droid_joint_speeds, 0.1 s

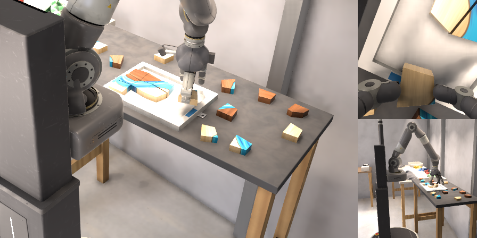R joints 26 22 14 128 -20 36 -38, 464 -97 71, 0 0 -100, 91 41 0, 40, tips 0 -33 159, 30 98 175, 0 30 160, -30 95 176. Torso joints 771. Base. Camera -679 -729 926, 70 40 -59, 55 -83 9

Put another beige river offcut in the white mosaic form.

[-0.49, -0.08, -0.18, 0.21, 0.24, -0.23, 1.31, 0.83, 0.000, 0.000, 0.000, 0.000, 0.000, 0.000, 0.000, 0.000, 0.000, 0.000, 0.000, 0.000, 0.000, 0.000, 0.000, 0.00]
